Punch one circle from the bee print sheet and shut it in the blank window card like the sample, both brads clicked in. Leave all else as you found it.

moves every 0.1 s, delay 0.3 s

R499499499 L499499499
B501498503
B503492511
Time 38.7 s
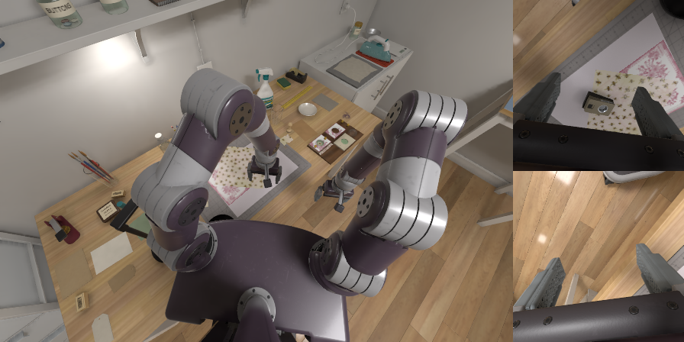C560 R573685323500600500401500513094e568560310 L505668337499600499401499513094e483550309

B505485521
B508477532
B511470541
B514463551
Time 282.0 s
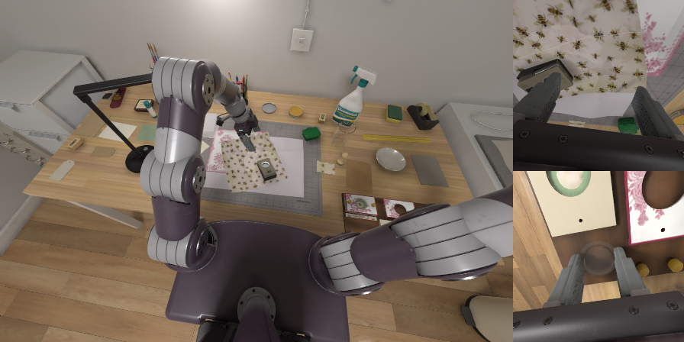C560 R647670286500600500515500599041e603560273 L497654376535594495519498598094e465555327

hold
hold
hold
R493490500
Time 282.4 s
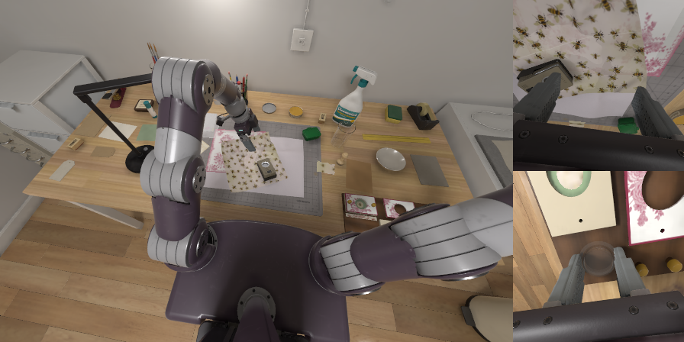C560 R647670286500600500514500599041e603559274 L497654376535594495519498598094e466555327

R485483500
R474487500
R464495501
R460499502
R462500501501501501500
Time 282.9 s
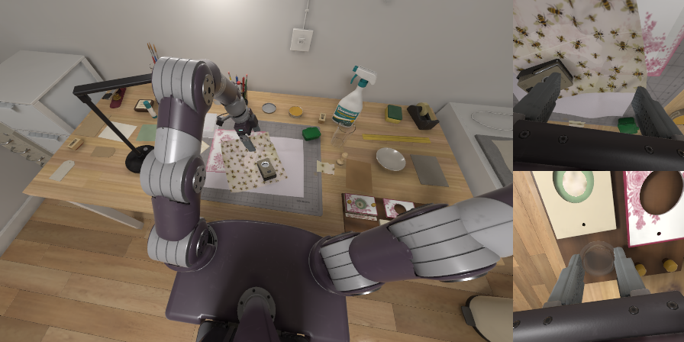C560 R644666286501600500514500599041e600556273 L496654376535594495519498598094e465555327

R470503501
R480504500
R489503500
hold
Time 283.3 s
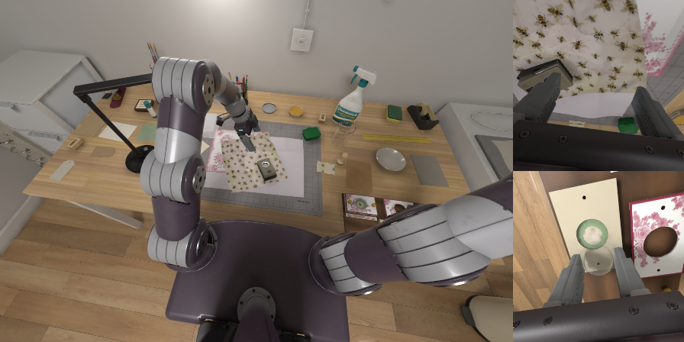C560 R628666287501600500515500599041e591550273 L497654376535594495519498598094e466555327

hold
hold
hold
R499500499
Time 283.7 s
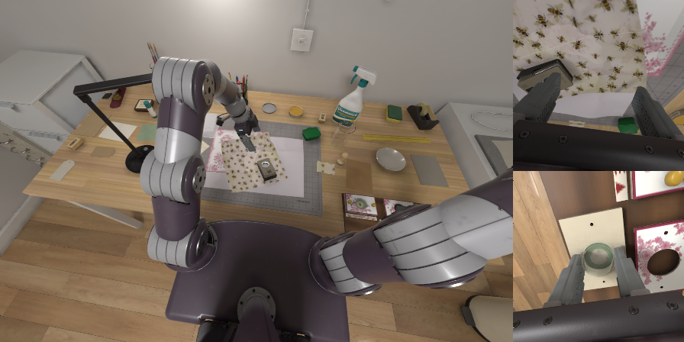C560 R623667287500600500515500599041e589550274 L497654376535594495519498598094e466555327

R498501499
R498501499
R499501500
R499502500
R499502499
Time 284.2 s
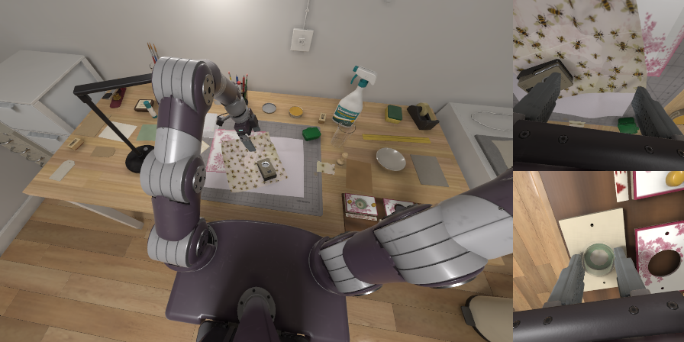C560 R622668287500600500515500599041e590550274 L497654376535594495519498598094e466555327

hold
hold
R499499499
hold
hold
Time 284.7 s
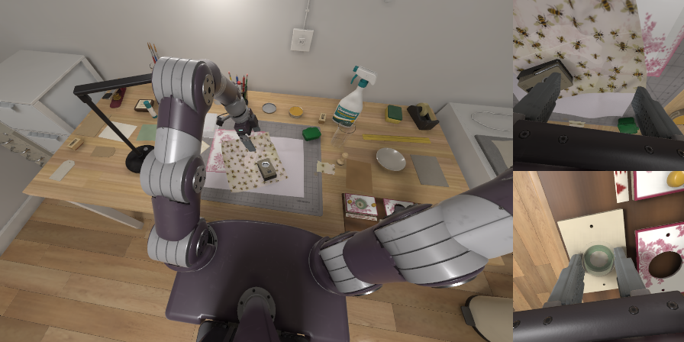C560 R623668287500600500515500599041e590551274 L497654376535594495519498598094e466555327

hold
R500499500500500500515
hold
R499499499
hold
R499495499500500500534
R500487500
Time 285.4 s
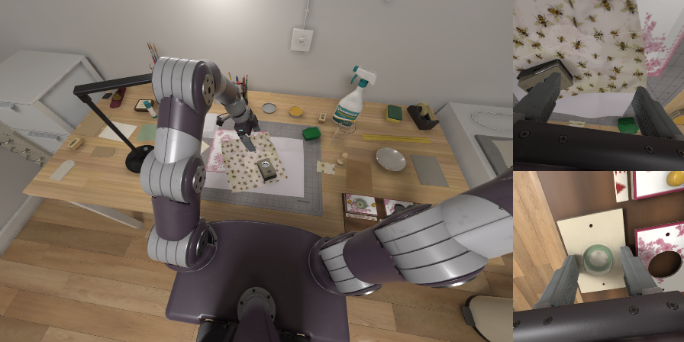C560 R623668287500600500515500599056e590551274 L497654376535594495519498598094e466555327

R505483505
R518488515
R529495524
R532499527
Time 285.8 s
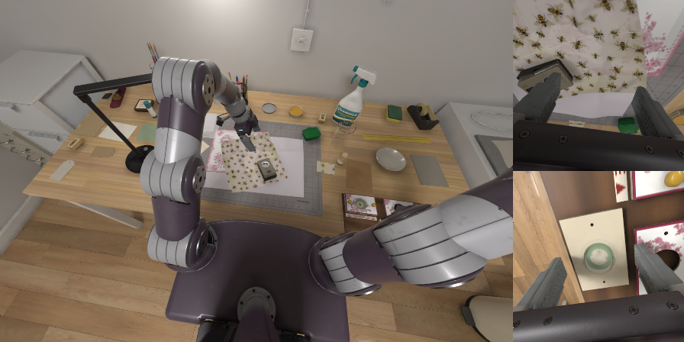C560 R623666287500600500515500599090e589549274 L497654376535594495519498598094e466555327

R532500527
R532499527
R526499522
R513499511
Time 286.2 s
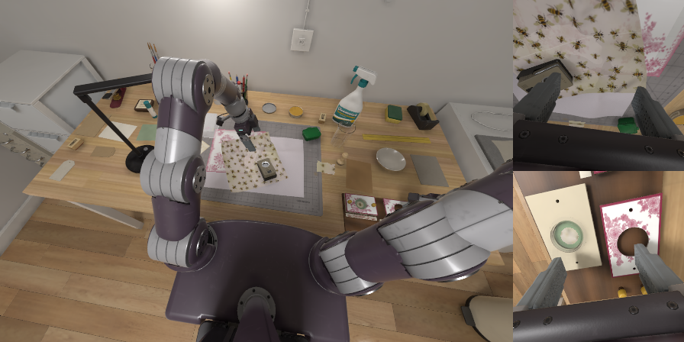C560 R633663297499600500515500599090e593552278 L497654376535594495519498598094e466555327

hold
hold
hold
R499511500500500499500
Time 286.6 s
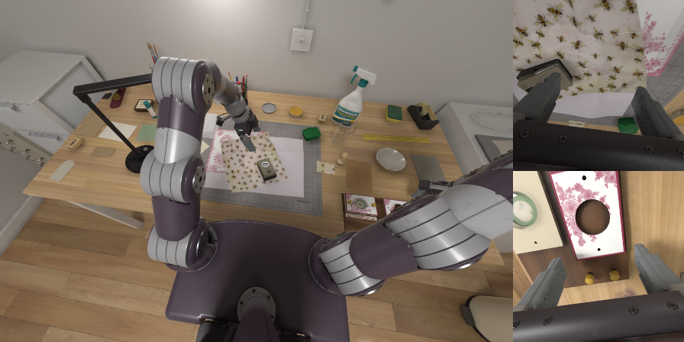C560 R644663306499600500515501599090e599558283 L496654376535594495519498598094e465555326

R499521500
R499517499
R499506499
R499500499
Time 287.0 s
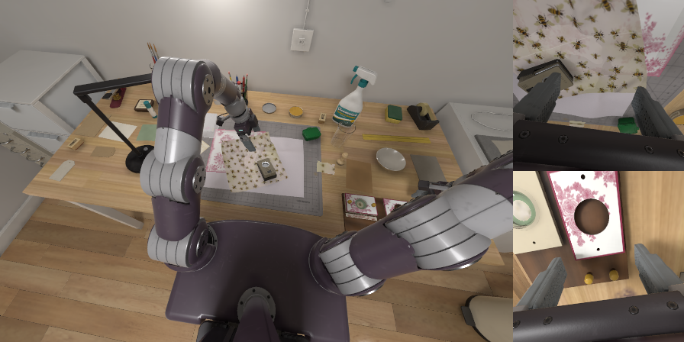C560 R644664306500600500515500599090e600559283 L497654376535594495519498598094e466555327

hold
hold
R500499500500500500496
hold
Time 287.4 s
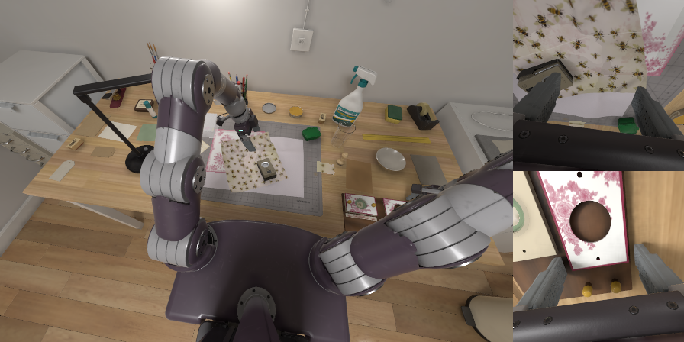C560 R644670306500600500515500599090e601561284 L496654376535594495519498598094e465555327

R499499499500500500496
hold
R499499499500500500496
hold
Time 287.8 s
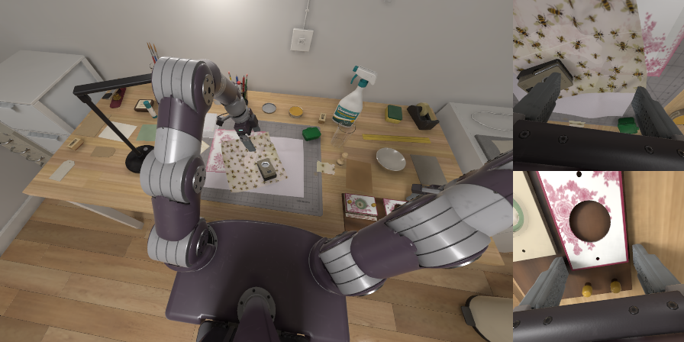C560 R644670306500600500515500599086e602562284 L497654376535594495519498598094e465555327

R499499500500500499496
hold
R499498499501500500496
hold
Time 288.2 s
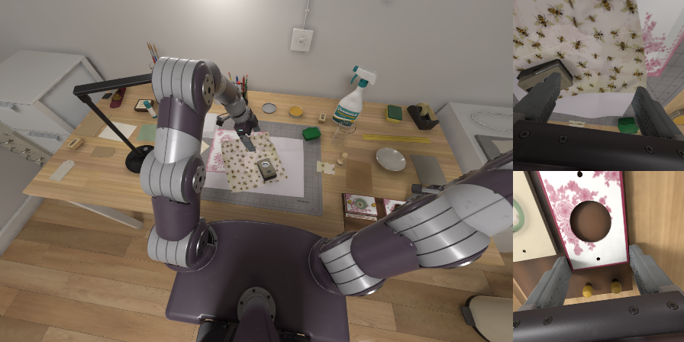C560 R644670306500600500515500599077e602562284 L497654376535594495519498598094e465555327

hold
hold
R499489499
R498480497
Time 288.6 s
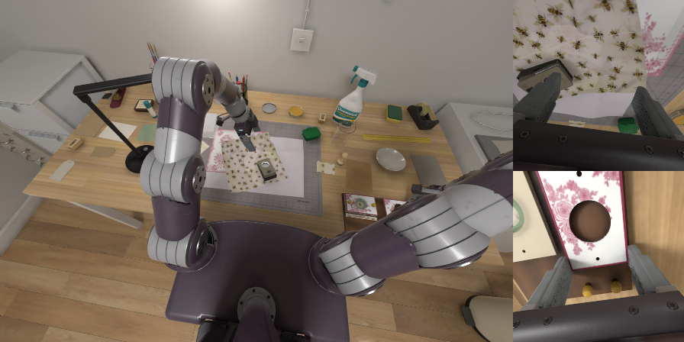C560 R644670306500600500515500599074e601561284 L497654376535594495519498598094e466555327

R493483487
R487491476
R484496470
R484499468
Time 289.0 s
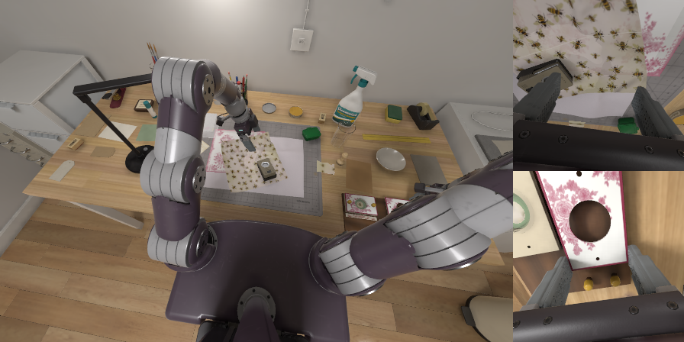C560 R644667306501600501515499599074e599559283 L496654376535594495519498598094e465555326

R484501468
R485502471
R491501482
hold
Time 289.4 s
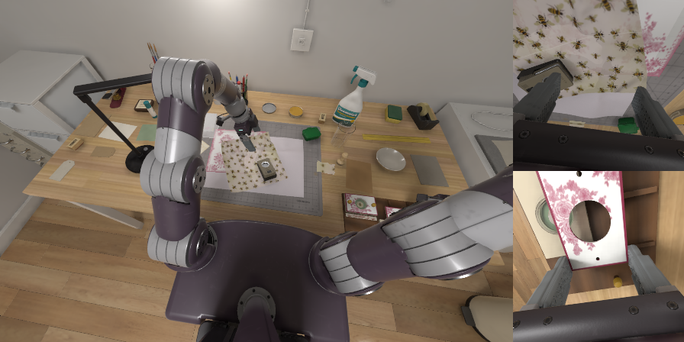C560 R638664294501600501515499599074e596553276 L497654376535594495519498598094e466555327

hold
R499499499499500500500
hold
hold
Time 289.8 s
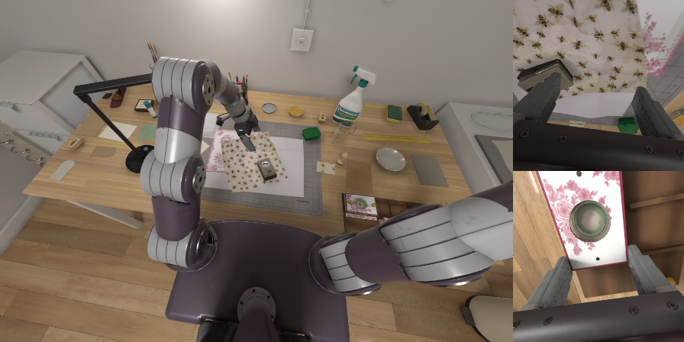C560 R635665286501600501515499599074e594552273 L497654376535594495519498598094e466555327

R499501499
R499504499
R500505499
R500505499
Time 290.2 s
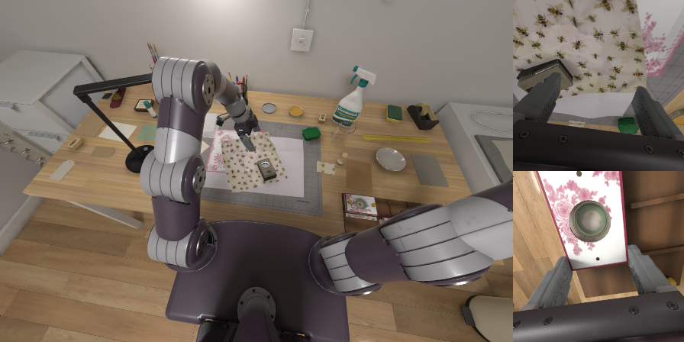C560 R634665286500600500515500599074e594552273 L497654376535594495519498598094e466555327

R499505499
R499504499
R499504499
R499503500
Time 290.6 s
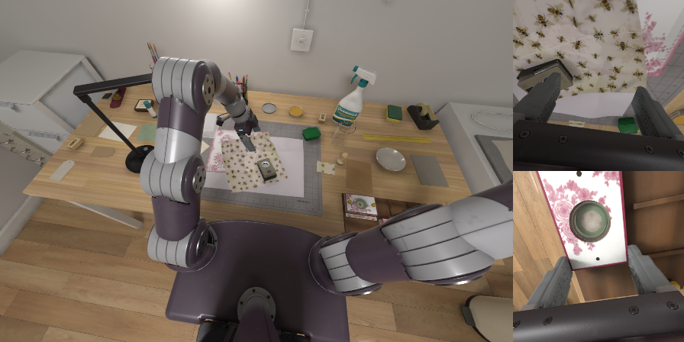C560 R634667286500600500515500599074e595553273 L497654376535594495519498598094e466555327

hold
hold
R500499499
hold
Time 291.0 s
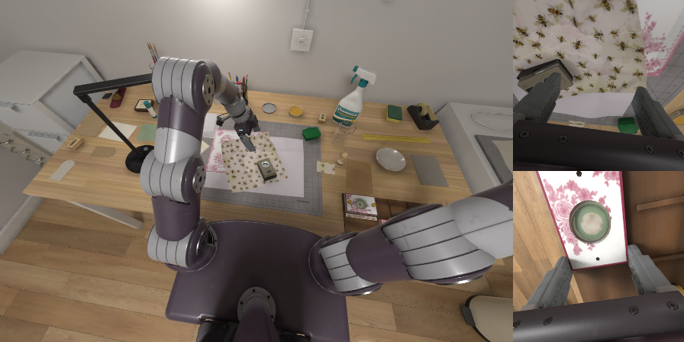C560 R634669286500600500515500599074e597554273 L497654376535594495519498598094e466555327

R499499499
hold
R499499499500500500514
hold
R499498499
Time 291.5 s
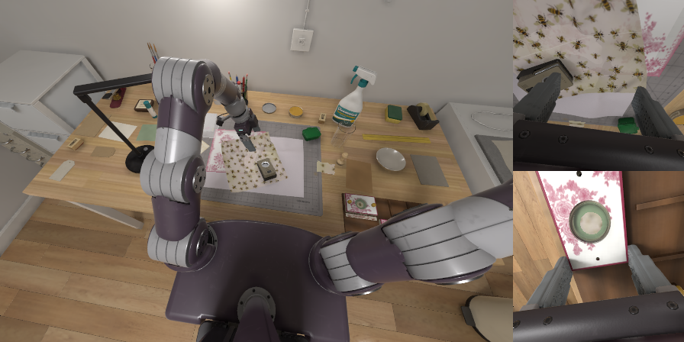C560 R635669286500600500515500599074e597555273 L497654376535594495519498598094e466555327

hold
R500492500
R501482501
R511480508500500500460
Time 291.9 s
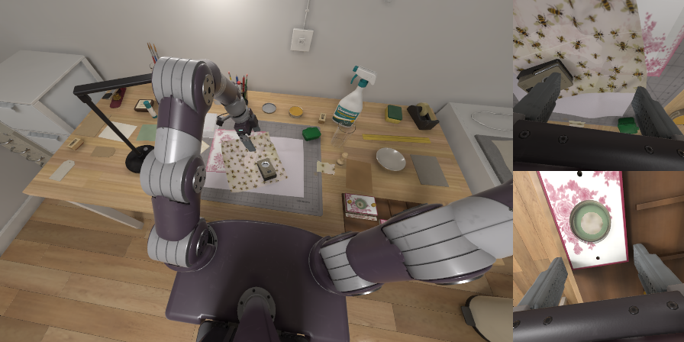C560 R634669285500600500515500599088e597554273 L497654376535594495519498598094e466555327

R528487519500500500460
R539495525500500501460
R541500527501500500473
R531501520
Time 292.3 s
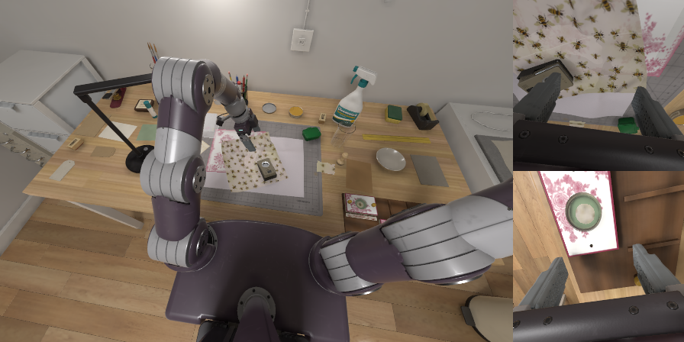C560 R639663288501600500515500599070e595552273 L497654376535594496519498598094e466555327

R513500509
hold
hold
R499499499500500500500
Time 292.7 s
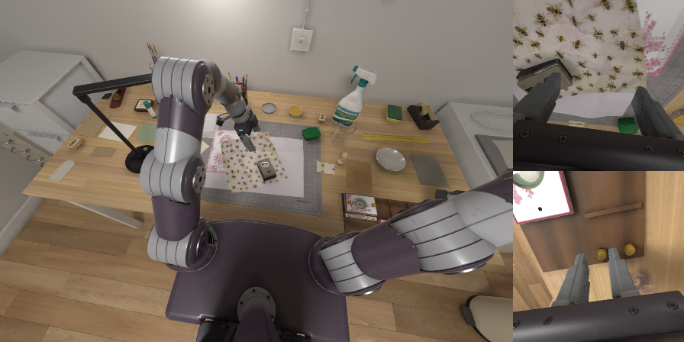C560 R653663298500600500515500599028e603560278 L496654376535594495519498598094e465555326

hold
hold
R499503500
R499508500
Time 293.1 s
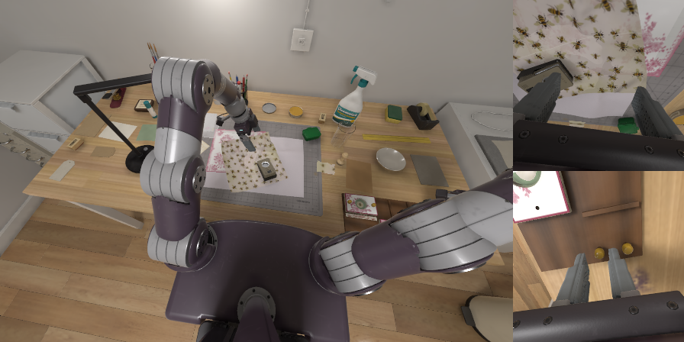C560 R653663298500600500515500599028e604561279 L497654376535594495519498598094e466555327

R499509500
R499508500
R499506499
R499503499
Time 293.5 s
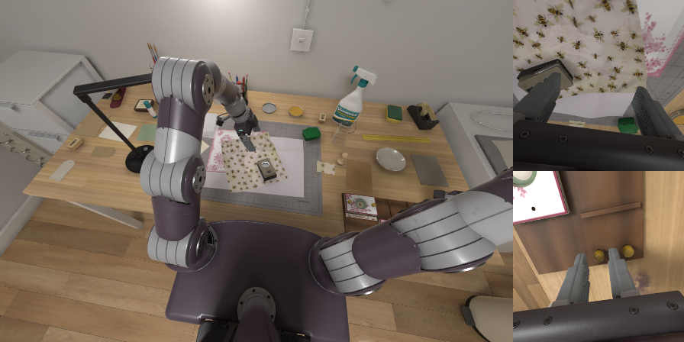C560 R654665299500600500515500599028e605562279 L497654376535594495519498598094e466555327

hold
hold
R499499499500500500472
hold
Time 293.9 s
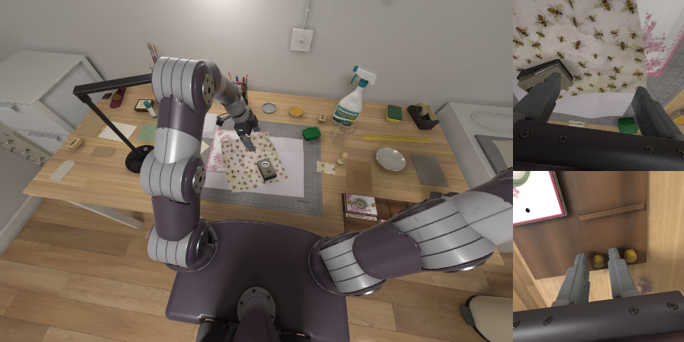C560 R653668299500600500515500599028e606564280 L496654376535594495519498598094e465555327

hold
hold
hold
hold
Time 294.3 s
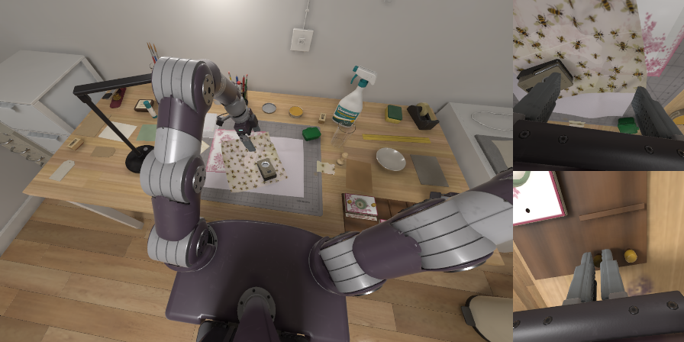C560 R653668299500600500515500599012e606564280 L497654376535594495519498598094e465555327

R498489499
R495481497
R483485490
R471494481
R465498477
R464501477
